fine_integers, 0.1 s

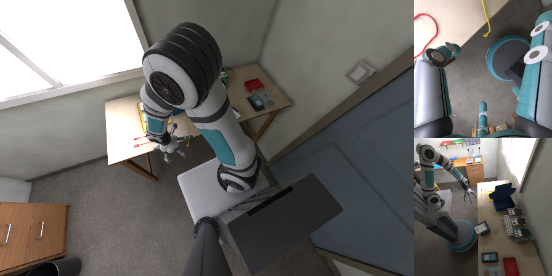R 370 185 942, 7 -15 -99, -98 15 -9, 135, tips 0 -74 146, 113 -37 129, 44 61 146, -45 62 146, -113 -37 129. Base. Camera -1 160 1692, 42 -21 -89, -44 -90 0
36980,18485,94158,20012,-23550,2424,13462,0,-7417,14643,11286,-3677,12914,4439,6130,14648,-4455,6167,14642,-11286,-3676,12896,0,0,0

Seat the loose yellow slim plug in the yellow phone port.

36725,18472,93410,20423,-22722,3739,12004,0,-6968,14649,11204,-3676,12980,3847,5291,14654,-3861,5273,14648,-11275,-3681,12906,-2,-9,0
